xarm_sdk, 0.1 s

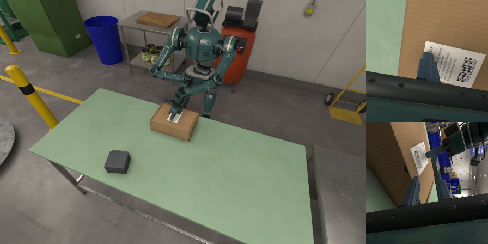R 467 -20 970, 97 1 -24, 24 0 97, 30. L 638 -8 940, 19 -25 -95, -98 0 -19, 0. Base. Camera 1426 363 1857, -63 -23 -74, -36 93 2
right.set_servo_cartesian([466.6, -19.7, 969.9, 103.8, -0.2, 90.8])
right.set_gripper_position(228)
left.set_servo_cartesian([638.0, -8.1, 939.7, -168.5, -14.2, -92.9])
left.set_gripper_position(0)
base.move(0.0, 0.0, 0.0)

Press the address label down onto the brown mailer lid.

right.set_servo_cartesian([467.2, -19.5, 969.7, 103.8, -0.2, 90.8])
left.set_servo_cartesian([637.5, -8.1, 944.2, -168.7, -14.2, -92.4])
left.set_gripper_position(216)
